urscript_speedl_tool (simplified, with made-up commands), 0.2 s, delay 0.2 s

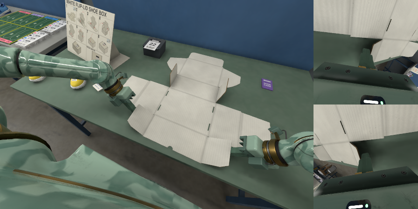R 262 471 118, -46 86 22, 78 51 -37, 0. L -101 470 297, 46 86 -21, 77 -51 -38, 0. Base. Head 25 55. Camera 503, 0 82 57, 100 0 0

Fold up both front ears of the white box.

right: speedl(in_tool([-0.001, -0.148, -0.004, -0.31, 0.01, -0.02]), a=5)
right: rq_move(255)
left: speedl(in_tool([-0.002, 0.149, -0.001, 0.32, -0.02, 0.01]), a=5)
left: rq_move(255)
set_base([0.000, 0.000, 0.00])
set_head([0.00, 0.00])
